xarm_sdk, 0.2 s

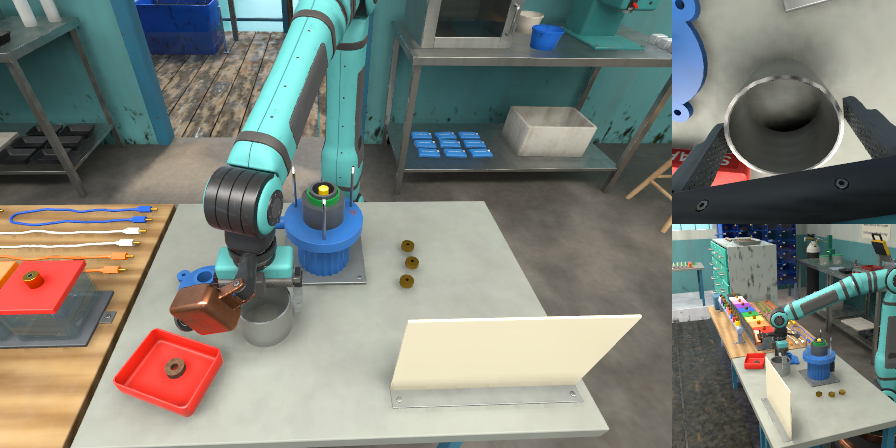R 544 -158 58, 0 0 -100, 0 100 0, 106. Camera 927 -60 582, -75 4 -66, 4 100 2
arm.set_servo_cartesian([543.6, -157.8, 58.0, 180.0, 0.1, -179.8])
arm.set_gripper_position(820)

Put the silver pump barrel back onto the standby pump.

arm.set_servo_cartesian([543.2, -157.6, 57.9, 180.0, 0.2, -179.8])
arm.set_gripper_position(649)
